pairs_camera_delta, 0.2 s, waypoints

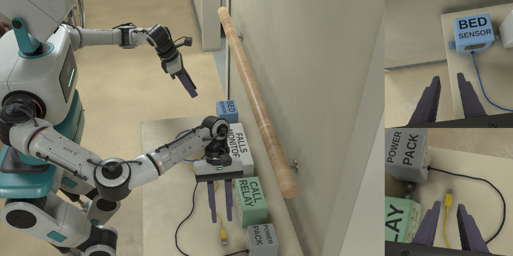R 83 250 1206, 8 97 24, -99 10 -5, 32. L 2 -138 1582, 46 65 60, 10 63 -77, 32. Base. Camera 1026, -4 -77 -64

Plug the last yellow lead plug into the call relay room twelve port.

R: position x=+4 y=+43 z=+11 rotation rx=+0.0 ry=-0.2 rz=-0.2 | L: position x=+0 y=+0 z=-1 rotation rx=+0.2 ry=+0.0 rz=-0.4 | base forward=+0 left=+0 turn_left=+0.0
